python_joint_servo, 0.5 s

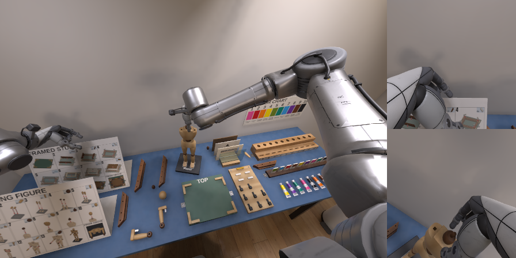R joints 90 52 -101 116 46 -65 101, 666 -110 341, 0 -1 -100, 100 -2 0, 25, tips 14 22 134, 16 79 136, 7 47 78, -11 44 71. L joints 31 77 -40 110 59 -37 76, 671 377 340, 15 -56 -81, -96 -28 2, 34, tips 13 -16 134, 17 -86 136, 7 -47 80, -11 -43 71. Torso joints 859. Base. Head -13 42. Camera 138 -17 804, 72 -17 -67, -23 -97 0
right.servo_j([1.571, 0.909, -1.764, 2.027, 0.810, -1.128, 1.761])
right.gripper.move(0.025)
right.move_thumb(0.014, 0.022, 0.134)
right.move_index(0.016, 0.079, 0.136)
right.move_middle(0.007, 0.047, 0.078)
right.move_ring(-0.011, 0.044, 0.071)
left.servo_j([0.535, 1.347, -0.696, 1.925, 1.033, -0.654, 1.323])
left.gripper.move(0.034)
left.move_thumb(0.013, -0.016, 0.134)
left.move_index(0.017, -0.086, 0.136)
left.move_middle(0.007, -0.047, 0.080)
left.move_ring(-0.011, -0.043, 0.071)
torso.move(0.859)
base.move(0.000, 0.000, 0.000)
head.move(-0.229, 0.734)

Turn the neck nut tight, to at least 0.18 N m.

right.servo_j([1.721, 0.987, -1.973, 1.918, 1.251, -0.380, 0.649])
right.move_index(0.016, 0.079, 0.135)
right.move_middle(0.007, 0.047, 0.080)
right.move_ring(-0.011, 0.043, 0.071)
left.servo_j([0.536, 1.348, -0.696, 1.924, 1.036, -0.654, 1.322])
left.move_thumb(0.013, -0.015, 0.134)
left.move_index(0.017, -0.085, 0.136)
head.move(-0.228, 0.734)
